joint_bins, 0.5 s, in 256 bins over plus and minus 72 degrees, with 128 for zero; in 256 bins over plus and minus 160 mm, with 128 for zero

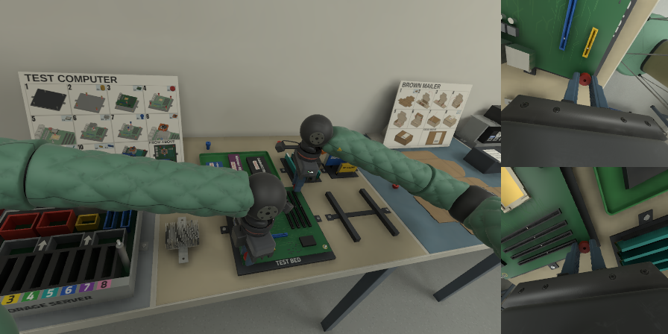R joints 63 37 -65 111 -107 105 167, 711 -109 848, -1 0 -100, 98 -18 -1, 20. L joints 94 45 -105 138 82 -80 -168, 494 107 846, 0 0 -100, -99 -14 0, 20. Torso joints 586. Base. Camera 208 247 1380, 72 -27 -64, -23 -96 14

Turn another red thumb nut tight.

133 130 122 128 131 124 58 73 126 129 131 128 128 126 194 80 128 128 128 128
